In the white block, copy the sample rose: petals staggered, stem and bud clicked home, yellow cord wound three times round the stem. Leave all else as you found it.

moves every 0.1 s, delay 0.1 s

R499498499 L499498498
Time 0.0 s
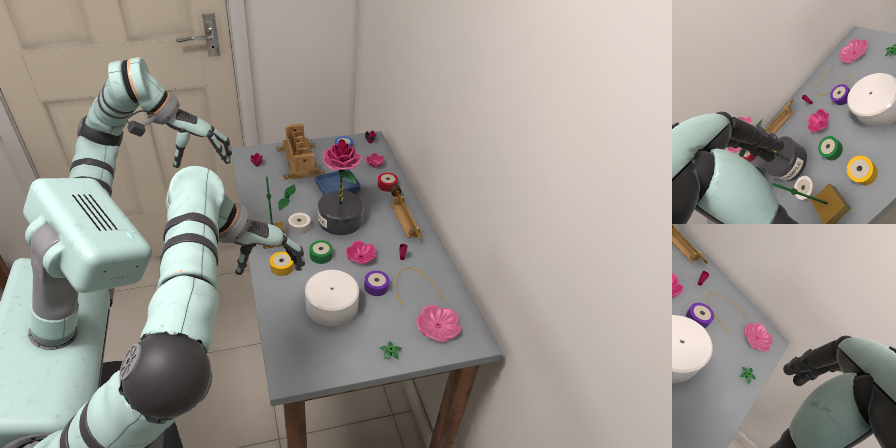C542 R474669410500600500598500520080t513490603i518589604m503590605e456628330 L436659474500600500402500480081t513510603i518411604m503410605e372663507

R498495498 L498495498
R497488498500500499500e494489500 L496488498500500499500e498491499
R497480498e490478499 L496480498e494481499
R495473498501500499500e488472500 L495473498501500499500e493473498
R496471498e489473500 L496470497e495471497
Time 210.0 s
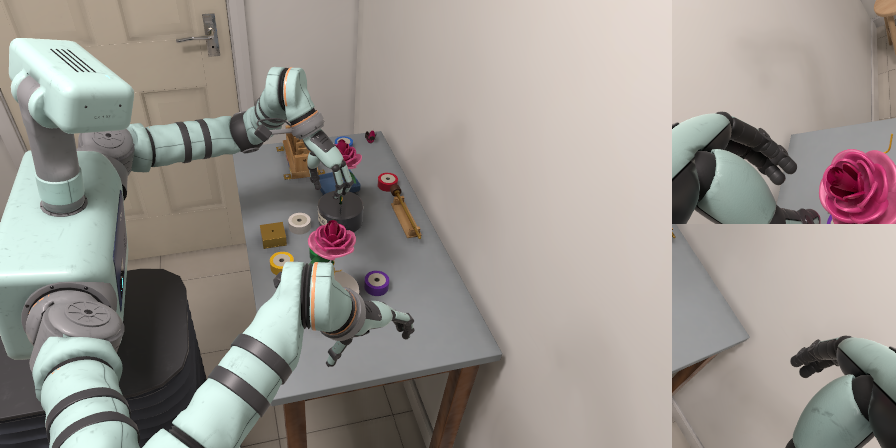C542 R514663365500600500589500546080t513480598i518598599m503598600e449638298 L497660459500600500415500552032t513483604i517439605m503438605e447666520

L483501551500487500500e470501535
L483501550500487501500e468501532
L483502550500487501500e466501529
L483502550500487500500e465502527
L483501550500487501500e465502524
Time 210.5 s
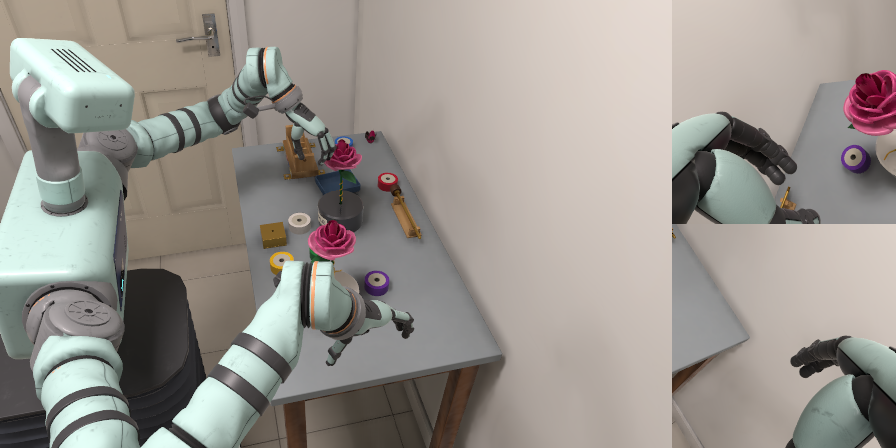C542 R514663365500600500589500546080t513480598i518598599m503598600e449638298 L489662487501600499404501529032t513483604i517439605m503438605e429667538

L483501551501487501500e465502520
L484501550501488501500e466502517
L486501541501490500500e472502512
L489501530501492500500e480502508
L493500520501494501500e489501504
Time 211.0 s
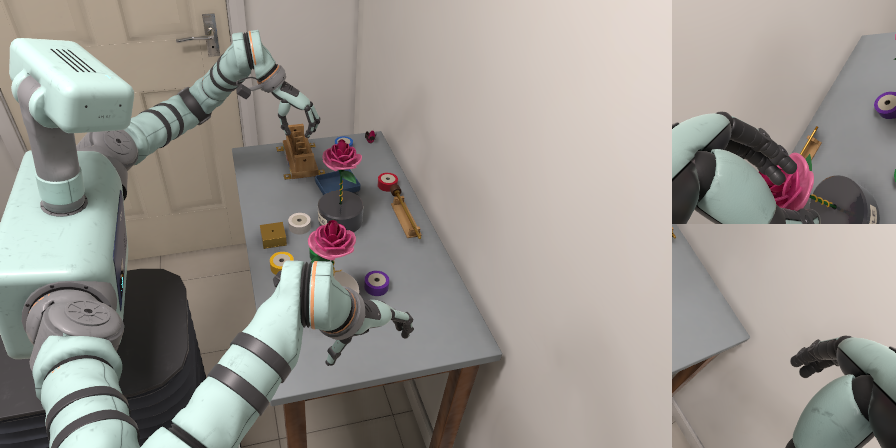C542 R514663365500600500589500546080t513480598i518598599m503598600e449638298 L481663512501600499400501508032t513483604i517439605m503438605e412668547

L496500512500496501500e494501502
L497499506
hold
hold
hold
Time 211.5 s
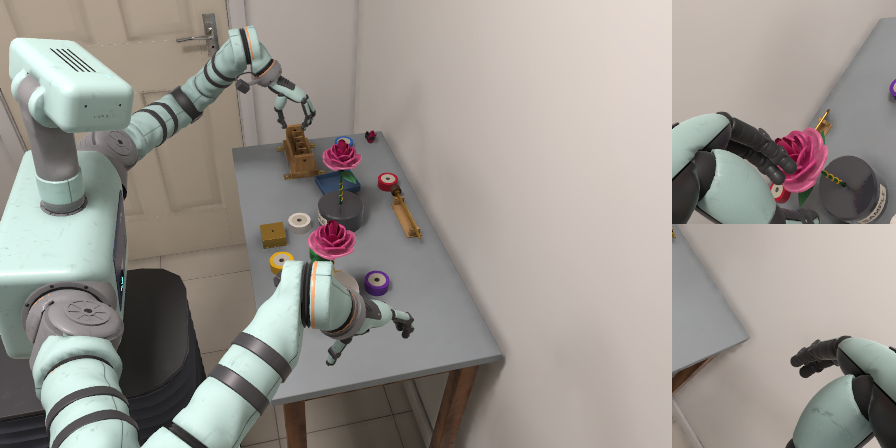C542 R514663365500600500589500546080t513480598i518598599m503598600e449638298 L480663517500600499400500504032t513483604i517439605m503438605e410668548

hold
hold
L500499499
hold
hold
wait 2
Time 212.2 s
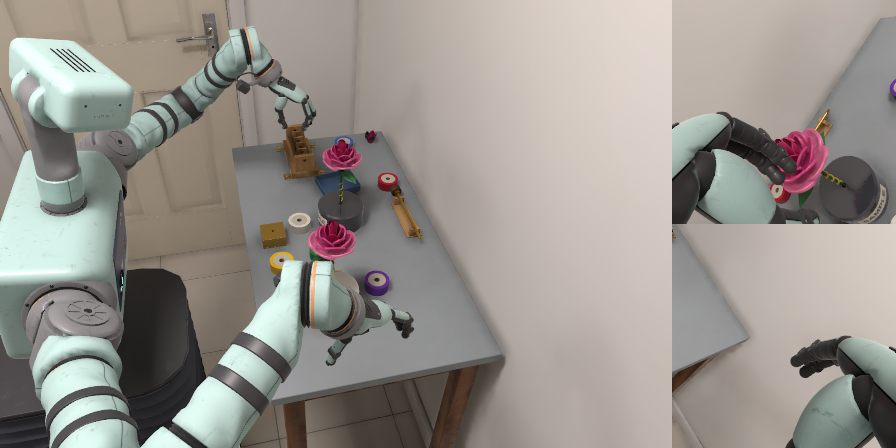C542 R514663365500600500589500546080t513480598i518598599m503598600e449638298 L480663517500600499400500504032t513483604i517439605m503438605e410668547

hold
hold
hold
hold
hold
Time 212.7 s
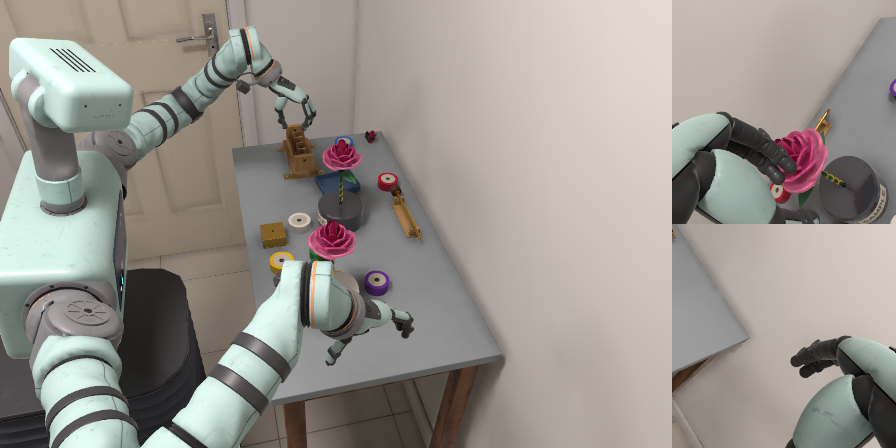C542 R514663365500600500589500546080t513480598i518598599m503598600e449638298 L480663517500600499400500504032t513483604i517439605m503438605e410668547

done
